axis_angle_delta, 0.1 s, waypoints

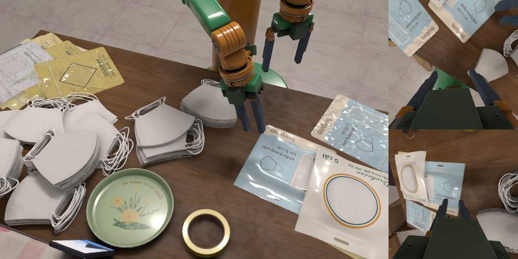R 354 -161 106, 27 23 -93, -70 -61 -36, 27. L 226 -28 153, 0 0 -100, 0 -100 0, 80. Camera 808 -473 755, -59 22 -78, 34 94 0

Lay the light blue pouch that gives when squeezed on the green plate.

right position: 0.0 0.1 -2.8; rotation: 0.15 0.93 0.33 0.3
left position: 0.0 0.0 -2.8; rotation: -0.75 -0.66 0.00 0.1
